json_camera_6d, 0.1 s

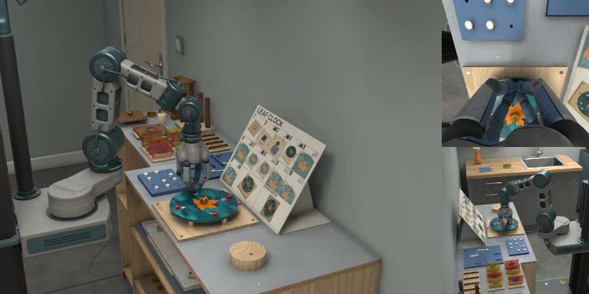R -89 126 1865, 1 93 38, 94 13 -33, 2, tips 0 -10 158, 10 0 158, 0 11 158, -11 0 158. Base. Camera 871, 0 -93 -38
{"arm": {"position": [-0.089, 0.126, 1.865], "rotation": [0.354, -0.353, 0.866, 0.935, 0.128, -0.330], "gripper": 0.002, "thumb": [0.000, -0.010, 0.158], "index": [0.010, 0.000, 0.158], "middle": [0.000, 0.011, 0.158], "ring": [-0.011, 0.000, 0.158]}, "base": [0.000, 0.000, 0.000]}

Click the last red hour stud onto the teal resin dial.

{"arm": {"position": [-0.089, 0.128, 1.866], "rotation": [0.354, -0.351, 0.867, 0.935, 0.134, -0.328], "gripper": 0.004, "thumb": [0.000, -0.012, 0.158], "index": [0.012, 0.000, 0.158], "middle": [0.000, 0.013, 0.158], "ring": [-0.013, 0.000, 0.158]}, "base": [0.000, 0.000, 0.000]}
